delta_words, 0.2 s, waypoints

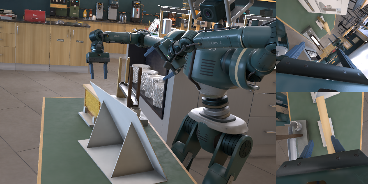R -163 377 1658, 15 94 -32, -92 1 -40, 58. L 96 232 1306, -45 58 68, -68 -71 15, 109. Base. Camera 598, 2 26 97, 100 -9 0

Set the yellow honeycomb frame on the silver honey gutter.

R left 16 down 30 near 22 ccw 1 tipleft 1 L near 1 B500500500
